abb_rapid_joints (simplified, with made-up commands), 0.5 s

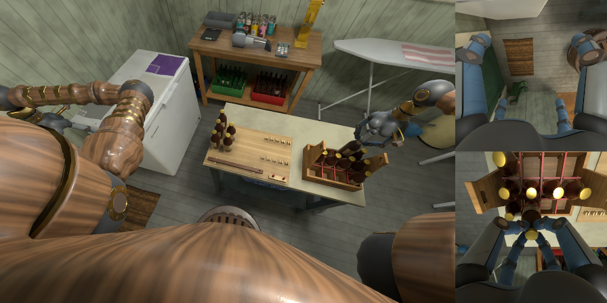R joints 76 97 -109 100 94 -70 -19, 604 -558 248, 0 0 -100, 76 65 0, 20, tips 0 -18 178, 20 0 178, 0 21 178, -20 0 178. L joints 19 70 84 97 -70 -98 13, 334 810 237, -1 0 -100, 61 -80 0, 195, tips 0 110 179, 110 0 179, 0 -110 179, -110 0 179. Torso joints 452. Base. Camera 100 11 877, 45 9 -89, 19 -98 0
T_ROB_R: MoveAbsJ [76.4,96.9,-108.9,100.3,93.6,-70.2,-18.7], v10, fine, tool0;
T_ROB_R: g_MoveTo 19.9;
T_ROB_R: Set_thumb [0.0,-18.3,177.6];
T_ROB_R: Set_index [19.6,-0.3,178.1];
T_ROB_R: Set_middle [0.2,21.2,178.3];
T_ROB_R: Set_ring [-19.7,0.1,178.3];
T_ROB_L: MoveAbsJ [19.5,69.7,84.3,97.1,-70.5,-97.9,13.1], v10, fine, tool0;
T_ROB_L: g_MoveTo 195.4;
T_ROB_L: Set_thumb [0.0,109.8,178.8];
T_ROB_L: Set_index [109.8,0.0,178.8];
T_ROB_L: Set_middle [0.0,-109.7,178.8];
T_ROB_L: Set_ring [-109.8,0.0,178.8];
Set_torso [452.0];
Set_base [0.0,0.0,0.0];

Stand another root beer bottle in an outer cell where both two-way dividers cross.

T_ROB_R: MoveAbsJ [76.5,95.7,-109.6,100.1,92.1,-69.3,-18.5], v40, fine, tool0;
T_ROB_R: g_MoveTo 5.1;
T_ROB_R: Set_thumb [0.0,4.2,162.9];
T_ROB_R: Set_index [-14.4,3.4,154.1];
T_ROB_R: Set_middle [-1.7,-14.8,153.3];
T_ROB_R: Set_ring [16.1,0.0,153.4];
Set_base [0.1,-0.2,0.0];
